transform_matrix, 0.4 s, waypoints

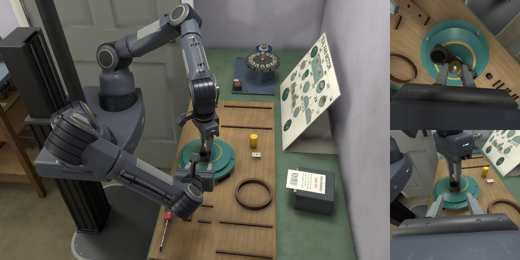R 454 -238 134, 1 91 -42, 100 -1 0, 52. L 455 -107 105, 0 0 -100, -55 83 0, 29. Base. Camera 605 -986 958, -15 74 -66, 99 15 -6
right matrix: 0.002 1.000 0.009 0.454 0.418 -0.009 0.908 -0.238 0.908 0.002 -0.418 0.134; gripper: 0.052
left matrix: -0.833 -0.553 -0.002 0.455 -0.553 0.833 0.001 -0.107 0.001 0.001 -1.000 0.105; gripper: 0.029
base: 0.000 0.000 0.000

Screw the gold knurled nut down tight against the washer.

right matrix: 0.002 1.000 0.009 0.454 0.418 -0.009 0.909 -0.238 0.909 0.002 -0.418 0.134
left matrix: -0.832 -0.555 0.000 0.455 -0.555 0.832 -0.003 -0.108 0.002 -0.002 -1.000 0.106; gripper: 0.044
